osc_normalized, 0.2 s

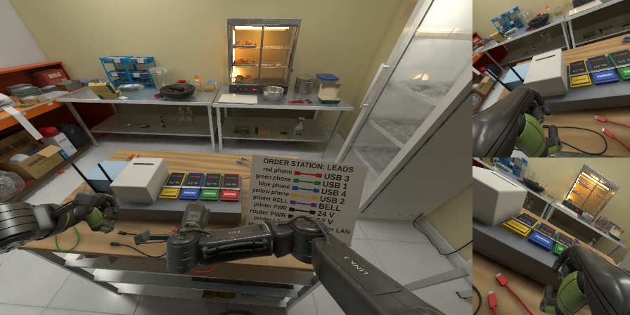R 384 181 104, 24 19 -95, 97 -1 24, 13, tips 17 26 107, 17 65 108, 6 44 74, -10 40 66, -21 39 59. L 327 374 197, 10 -23 -97, -91 -42 0, 10, tips 18 -30 106, 18 -65 107, 6 -44 74, -10 -40 66, -21 -39 59. Base. Head 4 39. Camera 107 9 629, 78 5 -63, 7 -100 0

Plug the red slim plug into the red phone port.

[-0.024, 0.004, -0.002, 0.000, 0.000, 0.000, 0.76, 0.000, -0.003, -0.006, 0.000, -0.017, -0.007, 0.000, 0.000, 0.000, 0.000, 0.000, 0.000, 0.000, 0.000, 0.000, 0.000, 0.000, 0.000, 0.000, 0.000, 0.000, 0.79, 0.000, 0.000, 0.000, 0.000, 0.000, 0.000, 0.000, 0.000, 0.000, 0.000, 0.000, 0.000, 0.000, 0.000, 0.000, 0.000, 0.000, 0.000, 0.000, 0.000]
